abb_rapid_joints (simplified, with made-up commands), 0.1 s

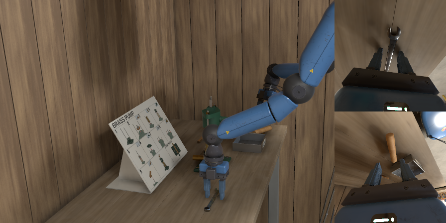R joints 41 15 67 22 -86 -99, 459 -438 883, 21 31 -92, -82 57 0, 51. L joints 7 20 46 0 -66 83, 509 269 793, 0 0 -100, -100 1 0, 42. Torso joints 845. Base. Camera 126 1576 1497, 37 -89 -27, -93 -37 -6
T_ROB_R: MoveAbsJ [41.4,15.4,67.0,22.2,-85.6,-99.2], v10, fine, tool0;
T_ROB_R: g_MoveTo 51.5;
T_ROB_L: MoveAbsJ [7.0,19.7,46.3,-0.3,-65.9,82.7], v10, fine, tool0;
T_ROB_L: g_MoveTo 42.3;
Set_torso [845.0];
Set_base [0.0,0.0,0.0];

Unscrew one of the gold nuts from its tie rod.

T_ROB_L: MoveAbsJ [6.9,17.7,52.7,-0.3,-70.3,82.5], v300, fine, tool0;
T_ROB_L: g_MoveTo 30.3;
Set_base [0.0,0.1,0.0];
